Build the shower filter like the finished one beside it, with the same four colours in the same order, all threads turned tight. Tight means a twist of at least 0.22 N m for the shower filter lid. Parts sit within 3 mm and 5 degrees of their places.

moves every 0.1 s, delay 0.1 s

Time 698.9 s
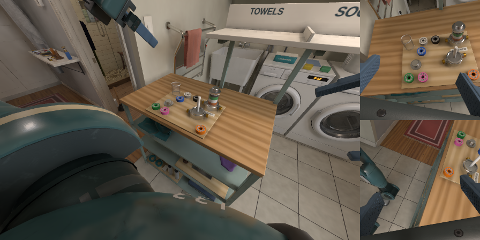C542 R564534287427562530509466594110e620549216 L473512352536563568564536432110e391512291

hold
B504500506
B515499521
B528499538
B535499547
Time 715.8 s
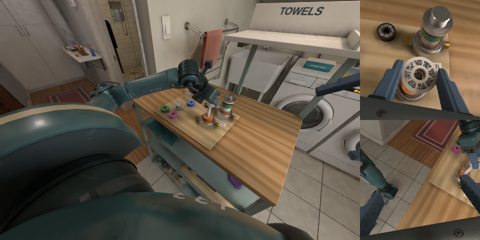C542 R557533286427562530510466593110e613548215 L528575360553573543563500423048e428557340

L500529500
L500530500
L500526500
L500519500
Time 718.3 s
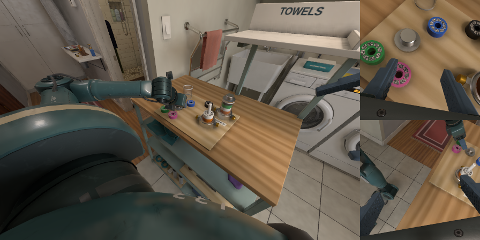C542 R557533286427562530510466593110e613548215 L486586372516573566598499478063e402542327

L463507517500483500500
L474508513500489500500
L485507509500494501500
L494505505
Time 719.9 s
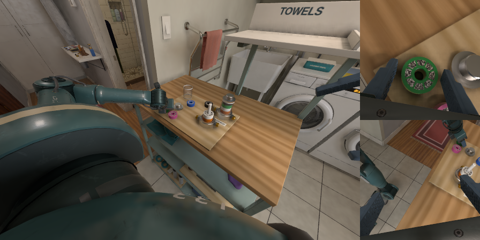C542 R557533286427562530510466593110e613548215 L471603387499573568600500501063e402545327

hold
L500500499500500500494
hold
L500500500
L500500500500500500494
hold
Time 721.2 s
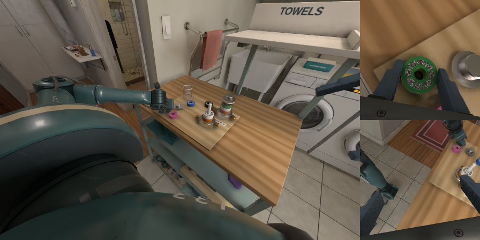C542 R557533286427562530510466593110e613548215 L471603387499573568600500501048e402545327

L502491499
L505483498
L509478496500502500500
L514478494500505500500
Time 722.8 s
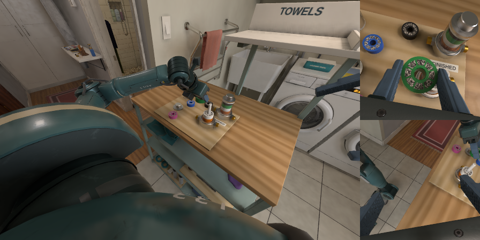C542 R557533286427562530510466593110e613548215 L522571363549573547569500427048e423554339

L522500489500507500500
L515502493500504499500
L507502496500502499500
hold
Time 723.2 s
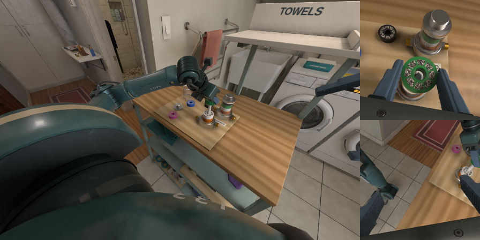C542 R557533286427562530510466593110e613548215 L528572360553573543563500422048e429557341

L500500500
hold
hold
L500504500
L499508500
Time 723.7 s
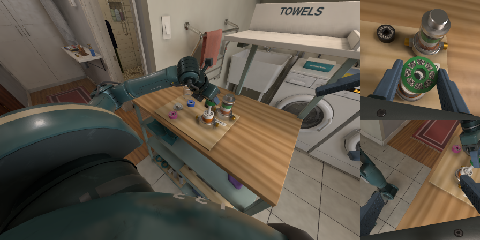C542 R557533286427562530510466593110e613548215 L529572360553573543563500422048e429557341

L499513500
L500517500
L500524501
L500528501
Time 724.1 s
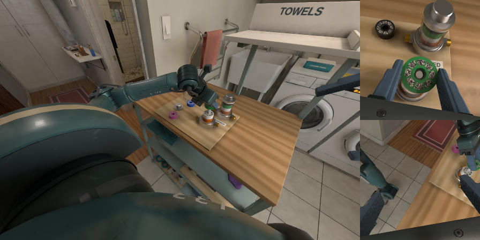C542 R557533286427562530510466593110e613548215 L529580360553573543563500422048e427559339

L500523500
L500514500500500500515
L499507500
hold
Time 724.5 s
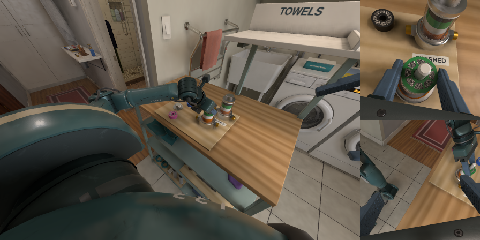C542 R557533286427562530510466593110e613548215 L528587360553573543563500422057e426561338

hold
hold
hold
L501490500
L501479501
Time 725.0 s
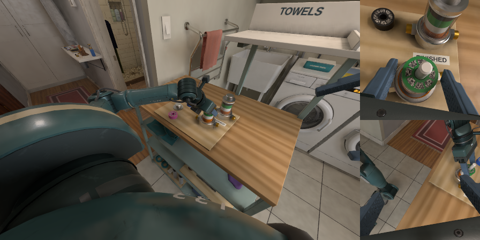C542 R557533286427562530510466593110e613548215 L528585360553573543563499422063e426561338

L500471504500501500500
L500469507501503500500
L500473510501504500500
L500481513500504499500
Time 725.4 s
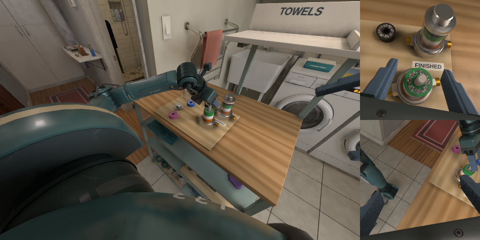C542 R557533286427562530510466593110e613548215 L529572363555573541560500420063e427557340

L500491517500503499500
L500500520501504499500
L500507525501506499500
L500514529501507498500
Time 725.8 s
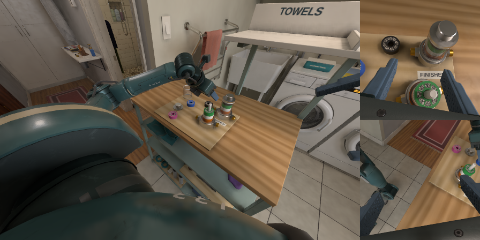C542 R557533286427562530510466593110e613548215 L529572371558572538555500416063e426556340

L500520534501509498500e494502497
L500525538502510498500e500503499
L501527537502509498500
L502527532501508498500
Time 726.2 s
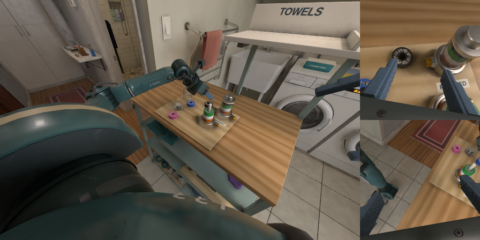C542 R557533286427562530510466593110e613548215 L529582387565569531543500410063e426558339

L503522524501506499500
L504516515
L503508506500501500500
hold
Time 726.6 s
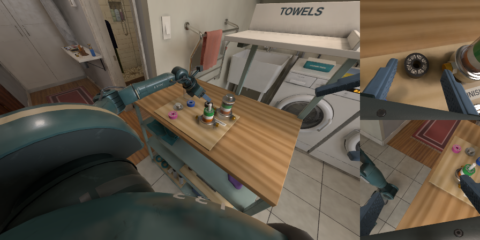C542 R557533286427562530510466593110e613548215 L530589394568569527537500407063e430561340

L500500500
hold
L501502500
L505509502
L510518505
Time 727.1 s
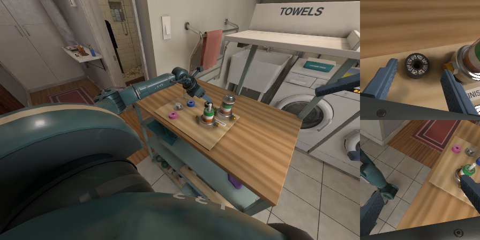C542 R557533286427562530510466593110e613548215 L531590394568568527538500407063e431562340

L515525507
L516528507
L512523505
L508515503
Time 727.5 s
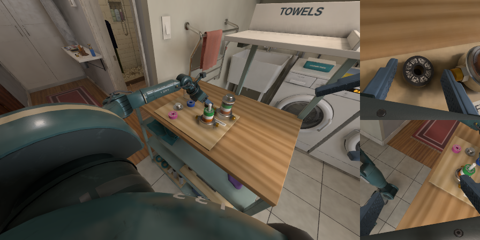C542 R557533286427562530510466593110e613548215 L537601397568569527537500407063e438567340

L504507501
hold
hold
L499500500501500500494
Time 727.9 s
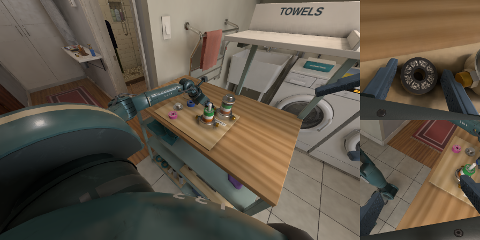C542 R557533286427562530510466593110e613548215 L538603397568568527538500407063e439568340

hold
L500500500
L500500500499500500494
hold
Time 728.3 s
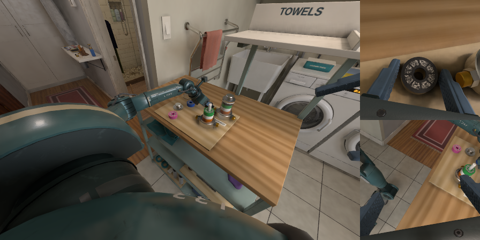C542 R557533286427562530510466593110e613548215 L538603397568568527538500407051e439568340

L500499500500500500494
hold
L500500500500500500494
hold
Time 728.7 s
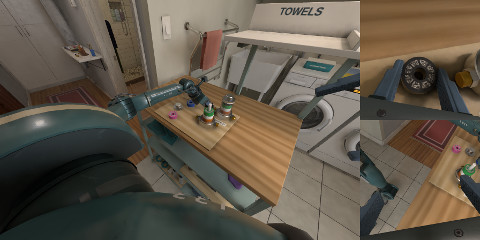C542 R557533286427562530510466593110e613548215 L538603397568568527538500407047e439568340

hold
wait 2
L500490500
L500478499
L499464496500497499500
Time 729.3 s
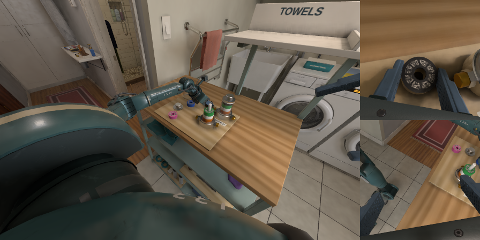C542 R557533286427562530510466593110e613548215 L538597397567568528538500407047e439566340

L498457492500495499500
L497458490500495500500
L497463490500495500500
L497471488500495500500
